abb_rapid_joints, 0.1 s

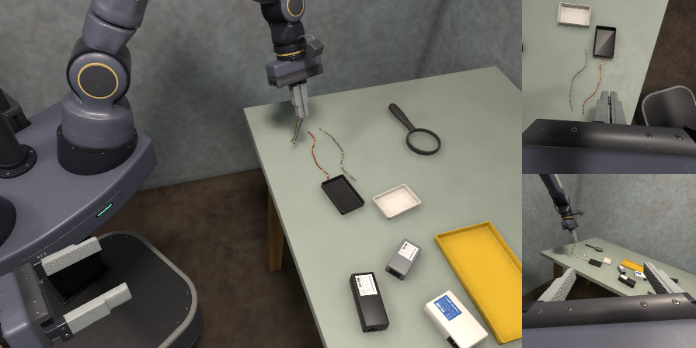R joints 6 26 -5 123 82 70 8, 414 -48 280, 22 97 -7, 92 -18 34, 110. L joints 52 12 -7 110 28 40 77, 333 492 141, 42 -15 -89, -35 -94 -1, 2. Torso joints 532. Camera 741 -120 793, -42 49 -77, 75 66 1
T_ROB_R: MoveAbsJ [6.2,26.4,-4.9,123.1,81.5,69.9,8.0], vmax, fine, tool0;
T_ROB_R: g_MoveTo 110.0;
T_ROB_L: MoveAbsJ [51.5,12.3,-7.5,109.7,28.2,39.6,77.5], vmax, fine, tool0;
T_ROB_L: g_MoveTo 2.4;
Set_torso [531.8];

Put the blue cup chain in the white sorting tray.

T_ROB_R: MoveAbsJ [6.2,26.4,-4.9,123.1,81.5,69.9,8.1], vmax, fine, tool0;
T_ROB_L: MoveAbsJ [46.8,15.8,-6.4,104.1,25.9,37.6,88.1], vmax, fine, tool0;
T_ROB_L: g_MoveTo 5.6;
